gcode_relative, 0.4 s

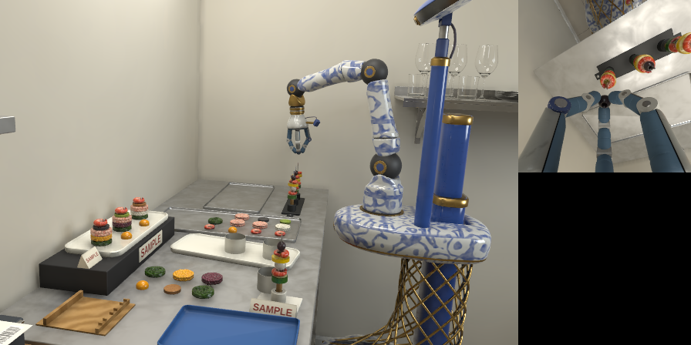R 394 -173 216, -10 -4 -99, 83 54 -10, 14, tips 0 -15 146, 13 8 146, -13 7 146. Base. Camera 233 1734 498, 16 -97 -20, -98 -17 4

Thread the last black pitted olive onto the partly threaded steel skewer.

G91 G1 X-0.1 Y0.1 Z-46.6 A0.0 B0.0 C0.0 S0.2
